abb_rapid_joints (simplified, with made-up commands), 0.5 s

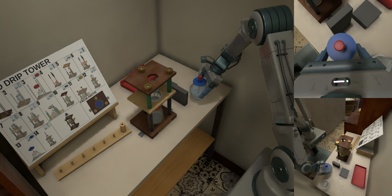R joints 35 46 -6 97 51 52 49, 549 -244 61, 33 45 -83, 80 -60 0, 85. Torso joints 434. Camera 88 473 844, 54 -46 -70, -69 -72 -7
MoveAbsJ [35.1,45.6,-6.2,97.4,51.2,52.5,49.4], v10, fine, tool0;
g_MoveTo 85.3;
Set_torso [433.8];

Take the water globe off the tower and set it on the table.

MoveAbsJ [35.3,46.8,-5.8,97.4,51.7,51.5,48.5], v30, fine, tool0;
g_MoveTo 80.1;
